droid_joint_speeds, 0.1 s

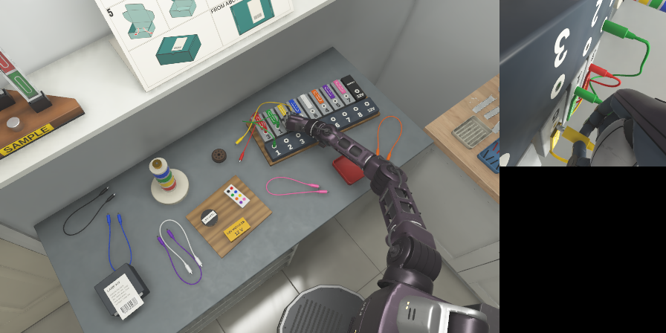R joints 17 57 -14 53 -51 10 33, 535 -621 78, 54 -75 -38, 81 59 0, 0, tips 15 30 90, 15 48 92, 5 38 53, -9 36 47, -19 35 43. Torso joints 790. Base. Camera 337 133 1261, 19 -38 -91, -91 -41 -2

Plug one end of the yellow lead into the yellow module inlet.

[0.09, -0.08, 0.03, -0.13, 0.01, 0.07, -0.14, 1.00, 0.000, 0.000, 0.000, 0.000, 0.000, 0.000, 0.000, 0.000, 0.000, 0.000, 0.000, 0.000, 0.000, 0.000, 0.000, 0.000, 0.000, 0.000, 0.00]
